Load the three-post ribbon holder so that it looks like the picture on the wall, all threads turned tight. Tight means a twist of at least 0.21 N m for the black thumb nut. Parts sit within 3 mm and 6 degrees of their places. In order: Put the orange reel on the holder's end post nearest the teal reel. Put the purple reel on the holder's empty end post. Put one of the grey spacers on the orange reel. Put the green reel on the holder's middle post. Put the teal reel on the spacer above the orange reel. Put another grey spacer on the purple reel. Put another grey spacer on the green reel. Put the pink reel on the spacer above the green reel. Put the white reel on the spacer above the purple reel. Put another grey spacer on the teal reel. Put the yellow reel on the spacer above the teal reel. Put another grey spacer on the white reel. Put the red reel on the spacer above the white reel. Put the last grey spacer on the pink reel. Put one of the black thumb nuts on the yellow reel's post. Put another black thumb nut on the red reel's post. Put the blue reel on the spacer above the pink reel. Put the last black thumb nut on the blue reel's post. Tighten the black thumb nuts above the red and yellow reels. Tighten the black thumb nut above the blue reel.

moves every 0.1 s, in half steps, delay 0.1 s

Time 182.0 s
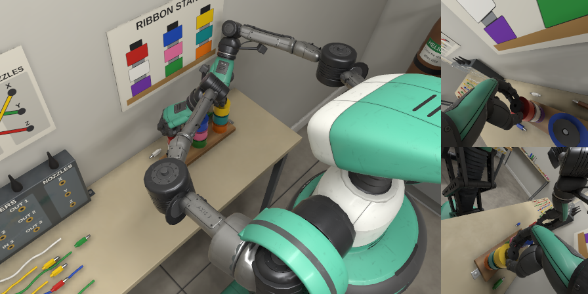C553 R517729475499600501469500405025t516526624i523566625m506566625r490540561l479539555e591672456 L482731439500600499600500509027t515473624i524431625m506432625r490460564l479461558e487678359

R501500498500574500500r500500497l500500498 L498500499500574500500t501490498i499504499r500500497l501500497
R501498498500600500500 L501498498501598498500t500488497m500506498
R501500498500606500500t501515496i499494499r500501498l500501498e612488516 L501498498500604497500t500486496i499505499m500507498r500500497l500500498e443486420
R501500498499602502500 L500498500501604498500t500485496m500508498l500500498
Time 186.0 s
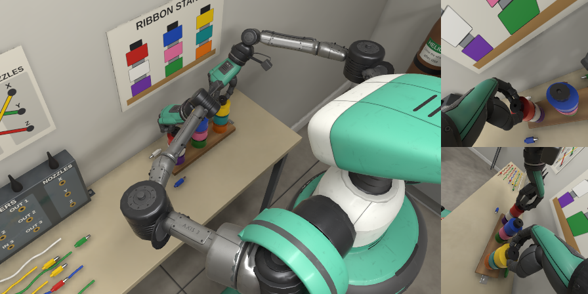C553 R517729476500600501414501449025t514526624i524566625m507567624r490540561l479540555e611672460 L482731439500600498581499442026t516473624i524432625m507432624r490460561l479461555e476679345

R500498497500596503500e556470500 L501498498501596498500t499485496i499507499m500508498l500500498e471488442
R501498496500588503500m499493498r500501497l500501498 L501498498501590498500r500499497l500500498
R501500496500586500500e521488499 L500498500501586498500
R500500497500586500500e507516498 L500498500501586498500m500509497r500499498l500499498
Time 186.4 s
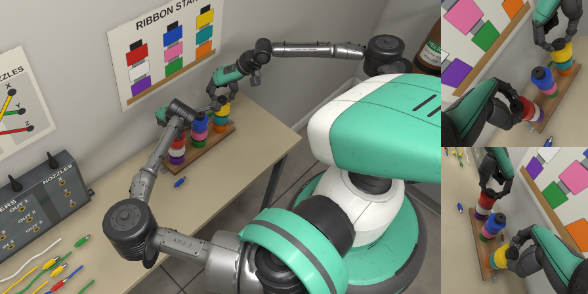C553 R517729476500600500401500512025t514526624i524566625m506567625r490541558l479540553e623667461 L482731439500600498529498404025t515472624i523432625m506432625r490459558l479461553e470677334

R500498497500588500500t505515497r499501499l500501499 L501498498501588498500e497492500
R500498497502590501500 L500498500501588498500t500486496r500499499l500499499
R500498497503592500500 L500498500500590500500t500487497i500506499m500508498l500499499
R500498497503596500500t503512497i499493499m500493498r500501499l500501499 L500498500500596500500t500487497m500507498r499499499
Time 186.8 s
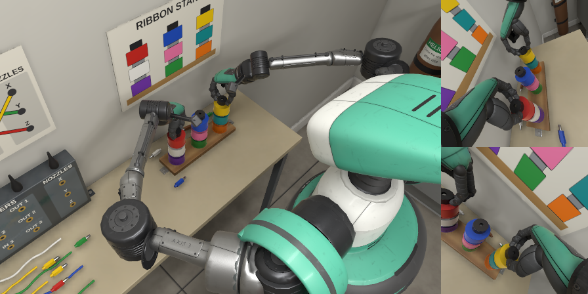C553 R517729476499600500426500567025t515527624i524567625m506567625r490541557l478541552e622669461 L482731439500600498468498405025t515473624i523433625m506433625r490458557l478459551e470677333

R498498499503600500500t502510497i499493499m500494498 L500498500500600500500t500488497i499505499r499499499l500499500
R498498499502574501500t502509498i499494499m500495499r500502499 L501498498501574498500t499489497i499504499m500506498l500499500
R498498499500536500500t502508498i499495499 L503498500501536498500t499490498i499503499m500505499r500499500
R500498497501510498500t502508498m500496499 L503498500500510500500t499491498
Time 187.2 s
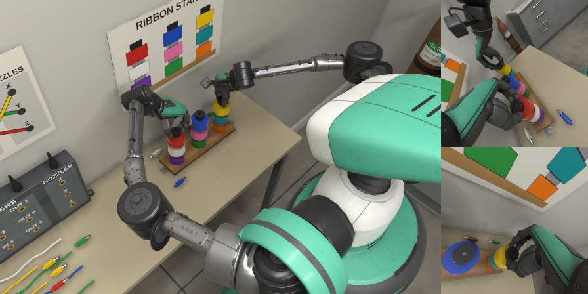C553 R517729475499600500474500597026t515526624i524567625m506567625r490543556l478542551e610672460 L482731439501600499422500438026t515474624i524433625m507433625r490457556l478458551e476679345

Rt502507499 Lt499491498i500502499m500504499
L501498498t499491498
Rt502505499i500496499 Lt500493499i500501500m500503499
R501498498500502500500t501503499i500498499m500498499 L501498498500502500500t500497499m500501499
Rt500500499i500501500m500501500 Lt501500500i499500500m500499500
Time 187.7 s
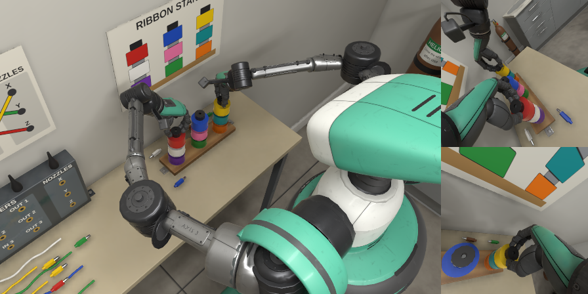C553 R517729475500600501476499597026t515526624i524567625m506567625r490543556l478542551e609673460 L482731439500600499421500439026t514474624i524433625m507433626r490457556l478458551e477679346

R498500499500474500500t500499500 L501498498499474502500t500501500i500499500
R498500499500434500500t500498500i500502500m500502500 L500498497499432502500t500502500i500498500m500498500e467494441
R501498498500408500500t500498500i500502500m500502500 L500498497500408500500t500502500i500497500m500498500
R504496498499404502500t500496500i500504500m500504500 L501498498502406501500t500504500i500496500m500496500
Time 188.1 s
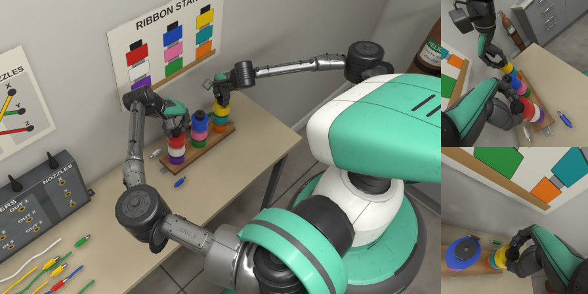C553 R517729475500600500457500590029t515524624i524569625m506569625r490543556l478542551e613672460 L482731439500600498435498424030t515476625i524432625m507431626r490457556l478458551e474679341

R503498500499408502500t500495500i500505500m500505500r500498504l501498503e551486499 L503500500502410501500t500504500i500494500m500494500r500502503l501502502e482490458
R502500501499412502500r500499503l501497504 L503500500503412500500i500497500m500496500r500503504l500501503e494516475
R500498503499412502500r500498506l500499504e517482501 L500500500501412498500i500498500r500502506l501502505
R500498503499414502500l500499502 L499500502500412500500l500501503e508520509
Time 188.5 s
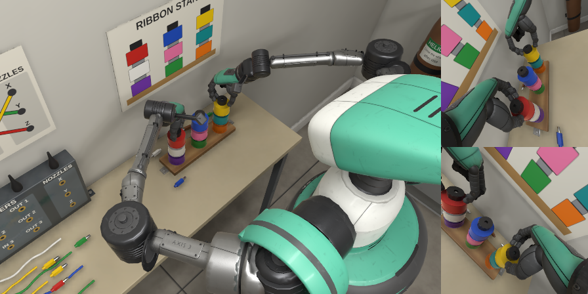C553 R517729475501600500411500546039t515520624i524574625m506574625r490542559l479540553e623669460 L483731438500600498493498400040t514480625i524426625m507425626r490459559l478459553e470678332

R498496503500416503500r500500504l500500502 L499498502499414502500l501502503
R499498502499412502500r500500502 L502498501499412502500r500500502l501501503
R502500501499406502500r500500502l500500502 L500502500499406502500r500500502
R499500502499400502500t500505500i500495500m500495500r500499503l501499503 L500502500499400502500t501494500i500504500m500506500r500500503l500500502e534508564
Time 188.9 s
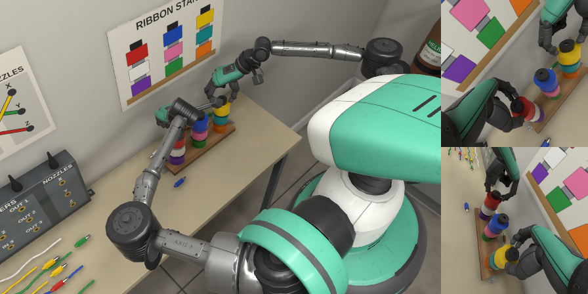C553 R517729475500600501401501487041t515519624i524575625m506575625r490541563l478540556e621670461 L482731439501600499552499415040t514481624i524426625m507425626r490460563l479461557e472681335

R499500502500398500500 L499502502499398502500
R498500499500396500500i500495500m500495500 L499500502499396502500i500504500m500506500
R500500500500394500500t500503500i500495500m500495500 L500502497497394500500t500496500i500504500m500504500e563504585
R500498500498412499500t500503500 L500500497497412500500t500500499i500502500m500501500
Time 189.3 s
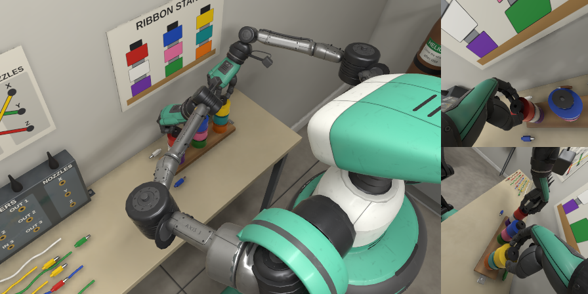C553 R517729475499600501434500425031t515523624i524570625m506570625r490540566l479539559e605674459 L482731439501600500595499469031t515476625i524429625m507431626r490460566l478461559e480683349

R500496500500448497500t500502500i500499500m500499500 L501498498497448500500t500494499m500503499r500500499
R501498498502500497500t500508498i499497499m500498498r500500498l500501499 L501500498497498500500t501488497i500503499m499506497r500500497l501499498
R501500498504552498500t501515496i499494498m500495497r500500497l501500497e564500522 L501498498499552502500t501491498i500502499m499504498l501499497
R501500498501588498500t501515496m500494498l501500497 L501498496499588502500t501491498m500505498r500500497
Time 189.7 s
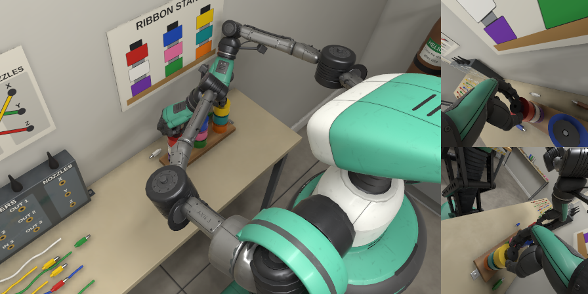C553 R517729475499600500466500406028t515524624i524567625m506567625r490540566l479539559e592674456 L482731439501600499600500506027t514474624i524432625m506433625r490460565l479461559e487683358

R501498498500604500500t501516496i499492498m500492498r500500497l501500497 L501498496498604499500t501490497i499502499r500500497l501500498e437490421
R501498498500606500500t502515496r500500497 L500498497500606497500t500488497i499504499m500506498l500500498
R501498498502604501500r500500497l500500498e592476506 L500498497501604498500t499487497i499505499m500507498r500500497l500500498
R501498498500598503500r500500497l500500498 L501498498501600498500t499486496i500506499m500508497l500500498
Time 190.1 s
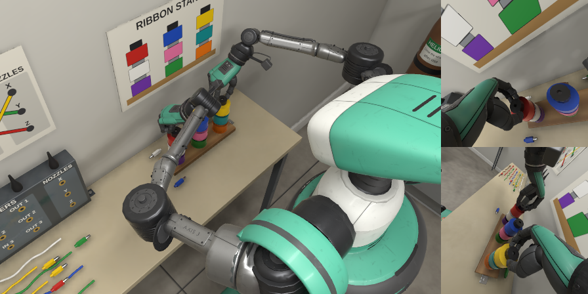C553 R517729476501600501415501448025t514526624i524566625m506566625r490540562l479539555e613673460 L482731439500600498583499444026t516473624i523432624m506433625r490460561l479461555e476682343

R501498498500592503500 L501496498500594500500t499485496i499507499m500509497r500499497l500499498
R500500497499588502500t504513497i499494499m500493498r500501497l500501498 L500498500501588498500t498486496l500499498
R500500497500586500500e514502498 L500498500501588498500r500499498
R500500497502588501500t504512498m500494498e500524497 L501496498501590498500
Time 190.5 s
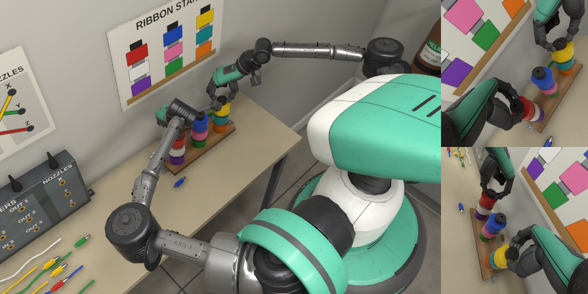C553 R517729476500600500401500511025t514526624i524566625m506566625r490540559l479539553e623668460 L482731439499600498530498405025t516473624i523432625m506433625r490459558l478460553e471681333

R500500497503592500500t504511498i499494498r499501499l500501499 L500496500501592498500r500499499l500499499
R500498497501596498500t503510498i499495498m500495498 L500496500501594498500
R500498497501598498500t503507499i499496499m500496499r500501499l500501499 L500496500500596497500
R500498497503602500500r500501499l500501499 L500498500500600497500m500508497r499499499
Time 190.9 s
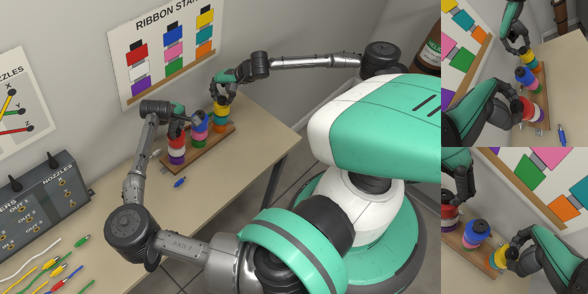C553 R517729476500600500426500568025t515526624i524567625m506567625r490541557l478541551e621672460 L482731439499600498467498406025t515473624i523433625m506433625r490458557l478459551e471681334

R500498497503590500500t502504499i499497499m500497499 L501496498501590498500t500491498i500503499m500505498r500499499
R498498499503556500500t500501500i500499500m500499500r500500501l500500501 L501496498501556498500t500499500i500501500m500501500r500501500
R498498499501508498500t500499500i500501500m500501500r500499501l500499501e490496500 L501496498500506500500t500501500i500499500m500499500r500501501
R501498498501452498500t500499500e536486505 L501498498499452502500t500501500i500498500m500498500e476498456
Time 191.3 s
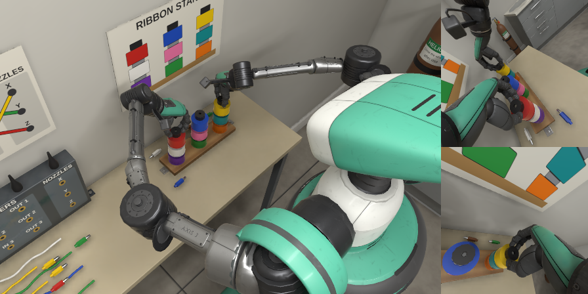C553 R517729475499600500475500597027t515526624i524567625m506568625r490542556l478542551e609675460 L482731439501600499421500439026t515474624i523432625m506433625r490458556l478459551e477681346

R502498497500416500500t500498500i500502500m500502500 L501498498500414503500t500501500i500497500m500498500
R502500497500402500500t500498500i500503500m500502500 L501498498502402501500t500502500i500497500m500497500
R501498498500402500500t500495500i500506500m500506500r500500502l501500502 L503498500503404500500t500505500i500496500m500495500r500500502l500501502
R502500501499406502500m500505499r500500504l500500503 L503502500501408498500r500502503l500501503e493516467
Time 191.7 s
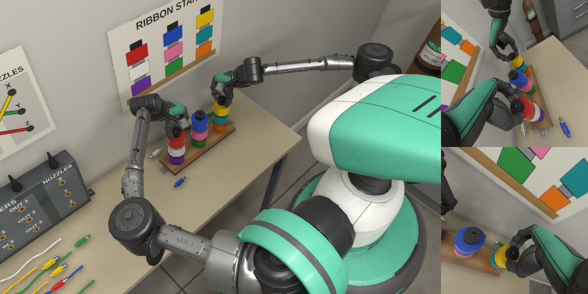C553 R517729475500600500434500575032t515524624i524570626m506571626r490541557l478541552e619673460 L482731439500600498458498409031t515476624i523429625m506430625r490458557l478459551e472680335

R500498503499408502500i500503500r500499503l500499503 L503500500500408500500r500501506e505534486
R499498504500410503500m500501500r500500502l501498503 L500500500500408500500i500499500r500500504l501501505
R499498504500410503500r500500502l501498503 L499498502500410503500t500501500r500500503
R500498503499410502500m500499500r500500502l501499503 L500500500499410502500r500500502l501501504
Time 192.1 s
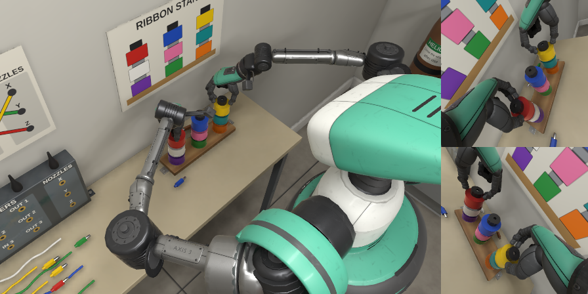C553 R517729475501600501402500520040t515520624i524574626m506575625r490541561l478540555e624672460 L482731439501600498521498402039t515480624i523426625m506426625r490460562l478460555e472684332

R500500500499406502500r500500502 L500502500499406502500r500500502l500500502
R499500502499402502500t500505500i500495500m500496500r500499504l500501502e432514500 L500502500499402502500t500496500i500504500m500505500r500500503l500500502
R499500502500396500500m500496500 L500502500499398502500t500495500r500500502
R497496500500394500500t500505500i500494500m500496500r500500502l500500501 L500500500499396502500i500504500m500505500
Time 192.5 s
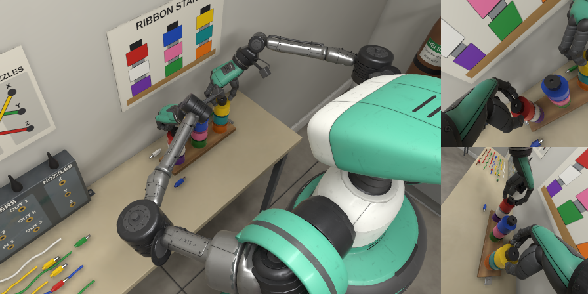C553 R517729475500600501410500456038t515520624i524573626m506574625r490540564l479539558e616675460 L482731439501600499577499436038t515480624i523427625m506427625r490460565l478461559e476687341

R498500499500394500500t500504500i500496500m500495500 L500502500497394500500t500496500i500504500m500504500e562500586
R498498499498410499500t500501500i500499500m500498500 L501500498497408500500t500497500i500504500
R498498499500448497500t500504499i499498499r500500499 L502500497496448502500i500501500m500502499r500500499l500500499
R500498497t501511497i499495498m500498498r500500497l501501498 L502500497496482502500t501491498i500502499m500504498r500500497l500500498
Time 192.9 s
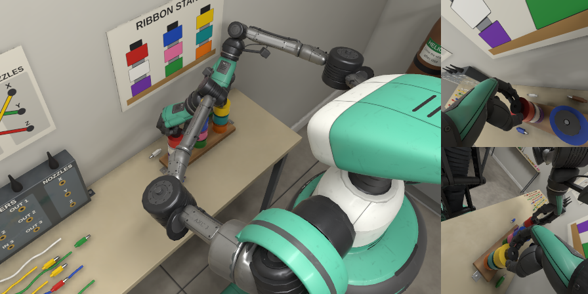C553 R517729475498600500461499408029t515524625i524568626m506568625r490540566l479539559e594676457 L482731439501600500600499501028t514476624i523432625m506432626r490460566l479461560e488688356

Rt501517495i499492498m500494498 Lt502485496i499505498m500507497l501500497
Rr500500497l501500497 L501500498500500500500t502485496i499506498m500507497r500500497
Rt502517496i499492498m500495499r500500497l500500498 Lt502485496i499508498m500509497r500500497l501499497
Rr500500497l500500498 L500498497r500500497
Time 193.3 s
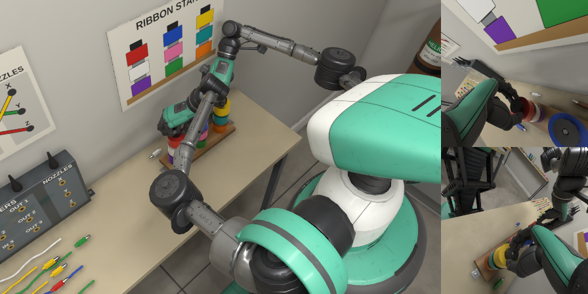C553 R517729475499600500468499405025t515526624i524566625m506566624r490540563l479539557e591675456 L482731439500600499600500509025t515473624i523433624m506433625r490460563l479461557e490688358

Rr500500497l500500498 Lr500500497l500500498
Rr500500497l500501498 L500498497500498500500i499507499r500500497l500500498
R501498498503496500500t501516496m500497499l500501498 L500498497500496500500
R501498498503510500500t501515496i499493499r500501498l500501498 L500498497500512500500r500499498l500499498
